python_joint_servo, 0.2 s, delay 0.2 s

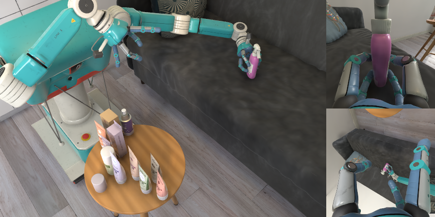R joints 137 29 -53 86 85 -84 -49, 496 129 863, 41 51 -76, -79 62 -1, 57, tips 0 -35 123, 92 0 112, 0 35 123, -96 0 109. L joints 32 69 11 39 -38 71 -138, 580 662 534, 83 -50 -22, -23 -68 69, 43, tips 0 28 123, 28 0 123, 0 -29 122, -27 0 123. Torso joints 32. Camera 1149 -285 1447, -53 40 -75, 64 76 -5
right.servo_j([2.395, 0.500, -0.929, 1.507, 1.486, -1.475, -0.853])
right.gripper.move(0.057)
right.move_thumb(0.000, -0.035, 0.123)
right.move_index(0.092, 0.000, 0.112)
right.move_middle(0.000, 0.035, 0.123)
right.move_ring(-0.096, 0.000, 0.109)
left.servo_j([0.567, 1.213, 0.187, 0.676, -0.661, 1.247, -2.410])
left.gripper.move(0.043)
left.move_thumb(0.000, 0.028, 0.123)
left.move_index(0.028, 0.000, 0.123)
left.move_middle(0.000, -0.029, 0.122)
left.move_ring(-0.027, 0.000, 0.123)
torso.move(0.032)

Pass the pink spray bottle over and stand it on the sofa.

right.servo_j([2.395, 0.499, -0.930, 1.506, 1.486, -1.475, -0.854])
right.move_index(0.096, 0.000, 0.108)
left.servo_j([0.611, 1.187, 0.165, 0.603, -0.675, 1.275, -2.457])
left.gripper.move(0.028)
left.move_thumb(0.000, 0.015, 0.118)
left.move_index(0.011, -0.002, 0.116)
left.move_middle(-0.001, -0.012, 0.116)
left.move_ring(-0.011, -0.002, 0.117)
